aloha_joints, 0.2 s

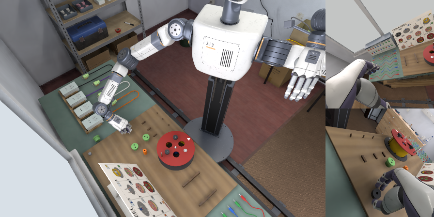R joints 30 53 -47 58 105 -76 -112, 451 -423 33, 0 0 -100, -10 99 0, 28, tips 15 26 125, 24 69 126, 6 70 125, -10 41 66, -22 39 59. L joints 129 88 -58 143 119 -110 60, 250 300 568, 0 0 -100, -100 0 0, 96, tips 15 12 123, 21 -106 124, 4 -106 125, -13 -107 122, -28 -104 102. Torso joints 826. Base. Camera 908 164 1177, -49 -32 -81, -46 89 -7
[2.247, 1.541, -1.005, 2.500, 2.070, -1.914, 1.047, 1.00, 0.015, 0.012, 0.123, 0.021, -0.106, 0.124, 0.004, -0.106, 0.125, -0.013, -0.107, 0.122, -0.028, -0.104, 0.102, 0.524, 0.930, -0.814, 1.013, 1.825, -1.329, -1.956, 0.30, 0.015, 0.026, 0.125, 0.024, 0.069, 0.126, 0.006, 0.070, 0.125, -0.010, 0.041, 0.066, -0.022, 0.039, 0.059, 0.826, 0.000, 0.000, 0.000]

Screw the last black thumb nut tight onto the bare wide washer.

[2.248, 1.542, -1.004, 2.500, 2.070, -1.914, 1.047, 1.00, 0.015, 0.012, 0.123, 0.021, -0.106, 0.124, 0.004, -0.106, 0.125, -0.013, -0.107, 0.122, -0.028, -0.104, 0.102, 0.523, 0.919, -0.815, 0.996, 1.821, -1.326, -1.966, 0.20, 0.015, 0.031, 0.125, 0.024, 0.063, 0.125, 0.006, 0.065, 0.125, -0.010, 0.041, 0.066, -0.022, 0.039, 0.059, 0.826, 0.000, 0.000, 0.000]
